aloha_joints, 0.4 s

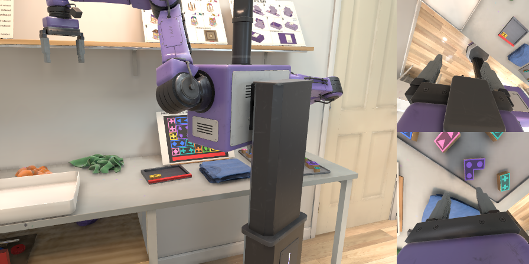R joints 94 115 56 133 44 82 75, 267 -426 86, 0 1 -100, -97 -23 -1, 60. L joints 159 -16 -48 84 63 -114 -6, 442 408 539, 0 0 -100, 0 -100 0, 94. Torso joints 831. Base. Camera -539 753 526, 70 -67 -23, -69 -72 0
[2.773, -0.271, -0.843, 1.458, 1.104, -1.982, -0.103, 1.00, 1.640, 2.015, 0.979, 2.314, 0.774, 1.425, 1.307, 0.64, 0.831, 0.000, 0.000, 0.000]

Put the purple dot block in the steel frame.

[2.772, -0.272, -0.843, 1.458, 1.104, -1.981, -0.104, 1.00, 1.646, 2.104, 0.931, 2.189, 0.805, 1.340, 1.261, 0.64, 0.831, 0.000, 0.000, 0.000]
